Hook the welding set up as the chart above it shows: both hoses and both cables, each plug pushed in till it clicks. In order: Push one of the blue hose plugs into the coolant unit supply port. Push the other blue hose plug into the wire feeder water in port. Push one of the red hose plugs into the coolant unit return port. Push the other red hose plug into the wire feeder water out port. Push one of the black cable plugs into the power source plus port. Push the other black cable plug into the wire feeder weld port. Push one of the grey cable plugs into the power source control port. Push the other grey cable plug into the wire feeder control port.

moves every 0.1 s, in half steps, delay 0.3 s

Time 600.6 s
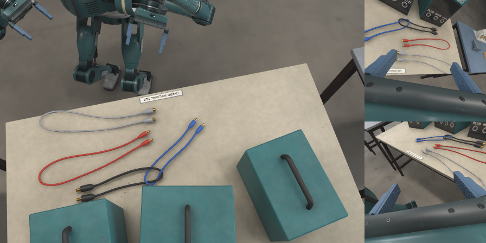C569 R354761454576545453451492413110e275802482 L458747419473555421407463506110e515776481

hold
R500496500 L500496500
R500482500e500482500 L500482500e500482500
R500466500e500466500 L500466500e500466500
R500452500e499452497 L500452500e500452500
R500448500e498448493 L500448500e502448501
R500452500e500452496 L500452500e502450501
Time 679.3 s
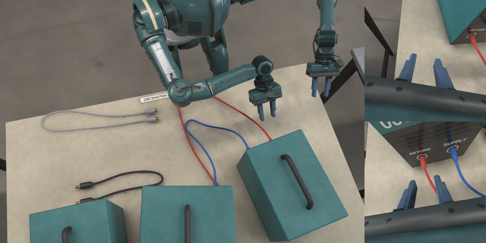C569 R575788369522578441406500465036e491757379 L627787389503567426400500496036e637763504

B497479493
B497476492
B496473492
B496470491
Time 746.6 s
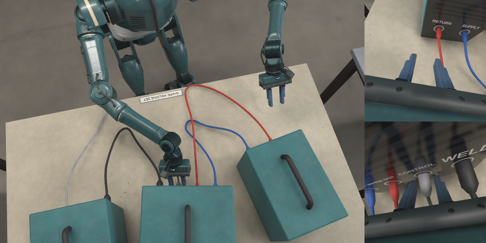C569 R491811304513577437402518501035e421762381 L584788381517573434403500475036e583750493

R493446529
R492436538
R491434546
R490426558
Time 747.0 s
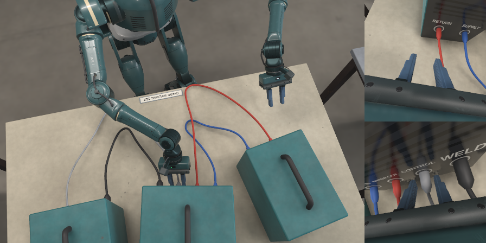C569 R490807307513577437402518501035e419761380 L584788381517573434403500475036e583750493

R489420568502500501540
R488420570502500501540
R488430564502500501540
R491442552500500500540
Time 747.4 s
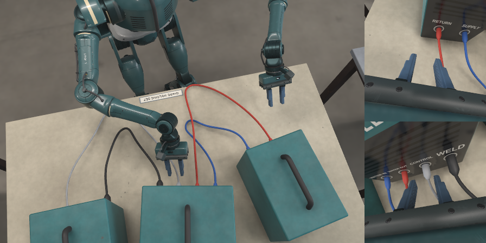C569 R488792318513576437402517501035e410756378 L584788381517573434403500475036e583750493

R493462536500502500534
R498484516
hold
hold
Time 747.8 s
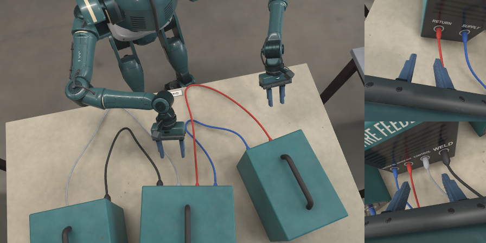C569 R485778330513576437402517501070e405750377 L584788381517573434403500475036e583750493

hold
hold
hold
hold
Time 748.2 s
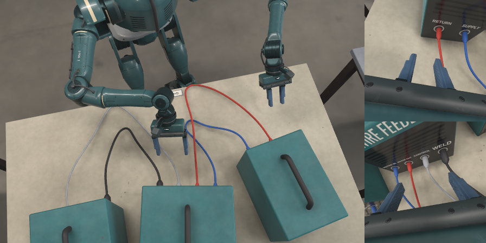C569 R485778331512577437402517502091e404749377 L584788381517573434403500475036e583750493

hold
hold
hold
hold
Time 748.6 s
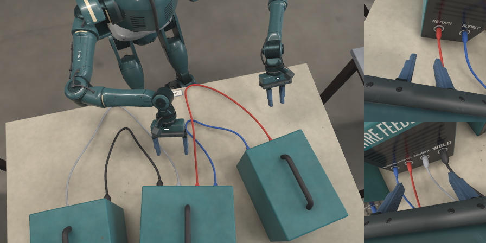C569 R485778331512577437402517502091e405749377 L584788381517573434403500475036e583750493

hold
hold
hold
hold
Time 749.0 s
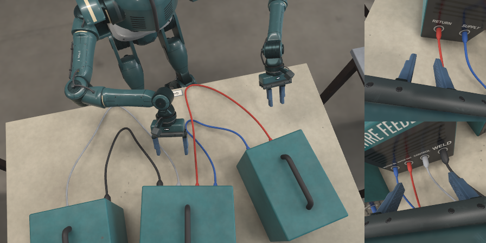C569 R485778331512577437402517502091e405749377 L584788381517573434403500475036e583750493

done
